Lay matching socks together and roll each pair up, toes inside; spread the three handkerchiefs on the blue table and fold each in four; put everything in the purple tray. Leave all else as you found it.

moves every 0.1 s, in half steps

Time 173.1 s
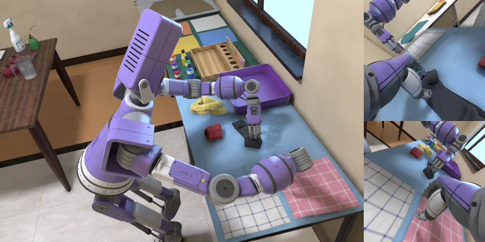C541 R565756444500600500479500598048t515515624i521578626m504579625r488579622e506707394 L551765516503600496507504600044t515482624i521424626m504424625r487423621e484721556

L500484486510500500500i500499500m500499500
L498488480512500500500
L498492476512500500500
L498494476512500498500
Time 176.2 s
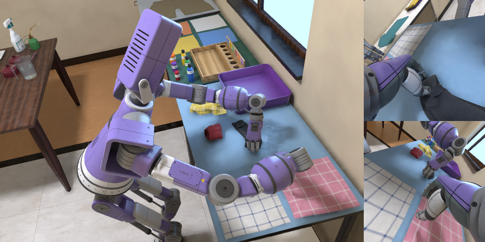C541 R565756444500600500480500598048t515515624i521578626m504579625r488579622e506707394 L550775503507599512530487595028t515473624i521431625m504429625r487433621e490723547

Lt500503500i500501500m500502500r500497500
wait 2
Lt500503500
hold
Lt500500501i500501500m500501500r500502500
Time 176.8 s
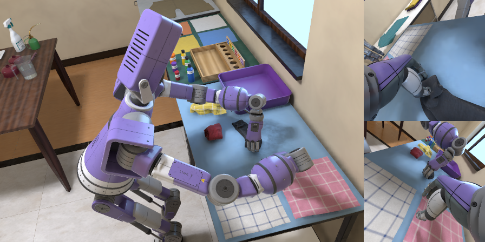C541 R565756444500600500480500598048t515515624i521578626m504579625r488579622e506707394 L550775503507599512530487595029t515476624i521431625m504431625r487430621e490723547

Lt500497500r500506500
L498504502502500500500t500500501m500502500r500502500
L499504504t500499500m500501500r500504500
L499506504504500499500t500495499i500502500m500502500r500503500
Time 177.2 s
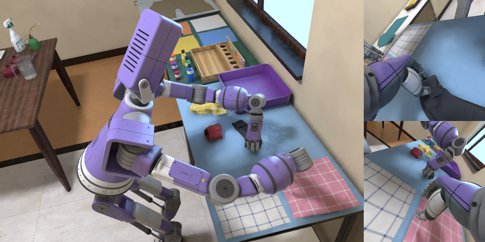C541 R565756444500600500480500598048t515515624i521578626m504579625r488579622e506707394 L550775504507599513530486594026t515474624i521432625m504433625r487434622e490723547

L501506504t500497500i500503500m500503500r500501500
L501504504504500497500t501497500i500501500m500501500r500502500
L501504504t501493499i500503499m500502499r500502500
L501504506500498500500t501489498i500505499m500503499r500503500
